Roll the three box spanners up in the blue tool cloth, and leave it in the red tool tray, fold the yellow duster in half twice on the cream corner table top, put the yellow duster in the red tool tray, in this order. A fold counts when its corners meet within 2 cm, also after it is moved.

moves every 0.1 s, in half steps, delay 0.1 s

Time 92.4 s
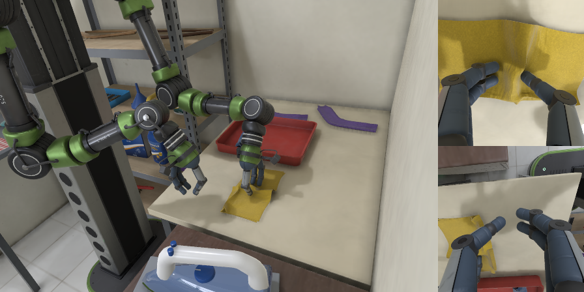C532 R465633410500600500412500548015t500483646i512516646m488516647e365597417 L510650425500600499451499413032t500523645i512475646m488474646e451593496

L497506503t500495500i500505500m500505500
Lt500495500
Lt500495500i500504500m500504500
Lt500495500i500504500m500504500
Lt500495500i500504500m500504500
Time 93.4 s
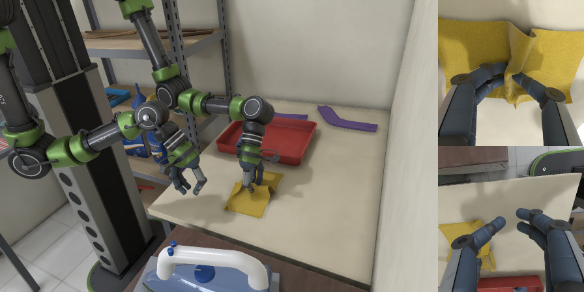C532 R465633410500600500412500548015t500483646i512516646m488516647e365597417 L510650425500600499451499413008t500509645i512485646m488484646e451593496

Lt500496500i500504500m500504500
L498502501t500495500i500505500m500504500
Lt500495500i500505500m500505500
L497502503t500500499i500506500m500505500
Lt500500499i500507499m500506499
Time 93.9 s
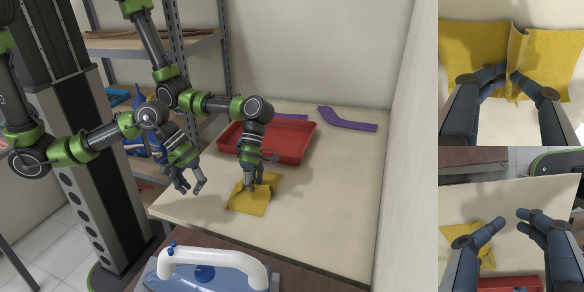C532 R465633410500600500412500548015t500483646i512516646m488516647e365597417 L510649425500600499451499413001t500506646i512488648m488487647e451593496

Lt500500499i500508499m500507499
Li500508499m500507499
Li500502499m500507499
Li500503499m500503499
Lt500493497i500507497m500506497
Lt500489495i500510496m500509496
Lt500486494i500512495m500511495
hold
L498502501
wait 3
L497498500t500488494m500510496
L497494500t500489495i500510496m500509496
L497484500t500490496m500508497
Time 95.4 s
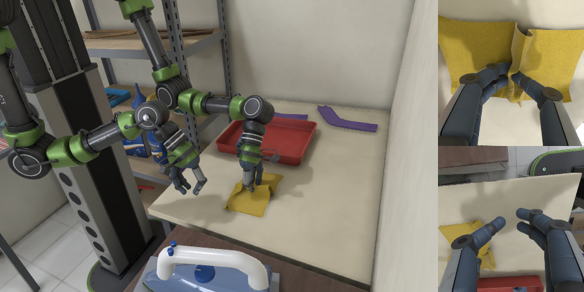C532 R465633410500600500412500548015t500483646i512516646m488516647e365597417 L510649425500600499451499413000t500508646i512492648m488491647e451593496

L498470501t500491496i500509496
L496448498m500507497
L493428495t500492497i500508497
L491410489
R498500501 L490400485
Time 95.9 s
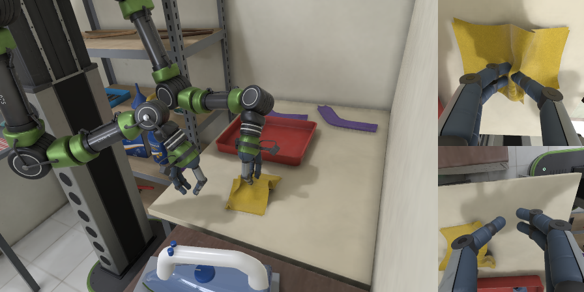C532 R465633410500600500412500548015t500483646i512516646m488516647e365597417 L509640425500600499451499413000t500508646i512492647m488491647e451593496

L483402473m500506498
L474412459
L462432441
L455452429
L449474422500498500500
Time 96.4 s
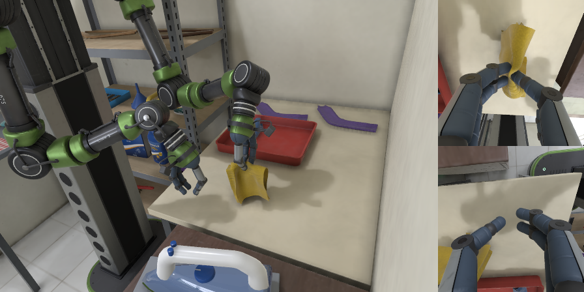C532 R465633410500600500412500548015t500483646i512516646m488516647e365597417 L504621416500600499451499413000t500508646i512492648m488490647e454591491

L451492424
L464510447494498502500
L484524477488498507500
L507536518480500511500
L525542549476500512500
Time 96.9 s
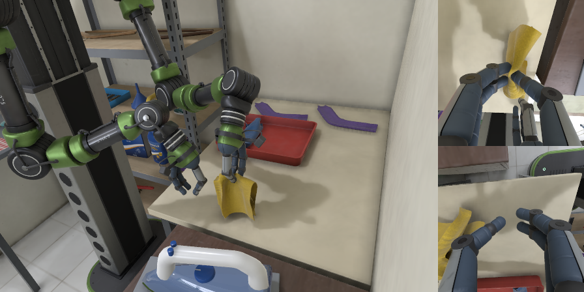C532 R465634410500600500412500548015t500483646i512516646m488516647e365597417 L497621404498600497452497412000t500508646i512492648m488490647e453590485

L535540572476500512500i500507497
L541536578478500511500
L540534581480500511500
L542536579482500510500
L539540576486500509500
